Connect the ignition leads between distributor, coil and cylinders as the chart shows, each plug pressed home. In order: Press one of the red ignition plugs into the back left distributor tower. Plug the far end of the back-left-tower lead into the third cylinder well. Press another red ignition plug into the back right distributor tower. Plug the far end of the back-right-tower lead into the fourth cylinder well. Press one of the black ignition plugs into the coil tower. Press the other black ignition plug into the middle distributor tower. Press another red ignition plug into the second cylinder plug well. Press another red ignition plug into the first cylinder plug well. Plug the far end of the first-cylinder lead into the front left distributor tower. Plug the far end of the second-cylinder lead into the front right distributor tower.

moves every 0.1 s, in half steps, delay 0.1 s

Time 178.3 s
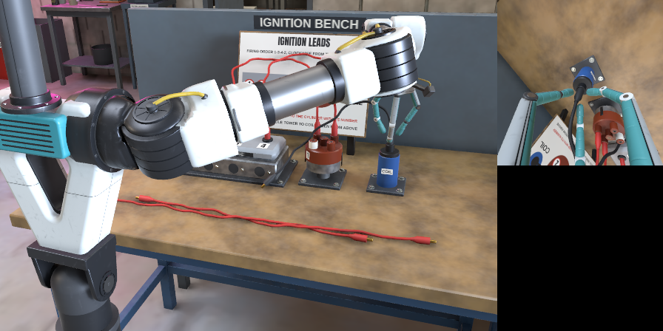C526 R588637569502597525403508478031t500478700i519511700m481511699e552560463

R496500508
hold
hold
hold
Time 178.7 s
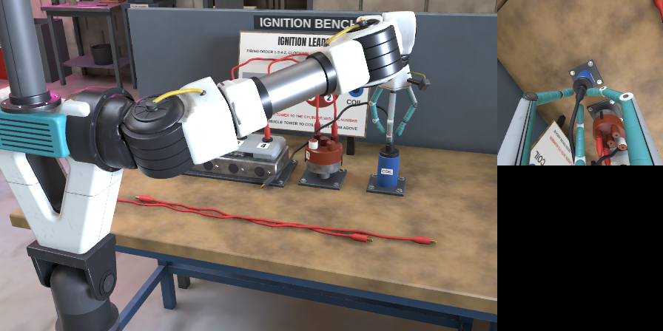C526 R588638570505598517403508478031t500478700i519511700m481511699e548558472

hold
R497500500t500503499i497498499m503498499
R499502498t500510497i488493496m511494496
R499504498t500505500i496498500m504498500
Rt500500501i499500500
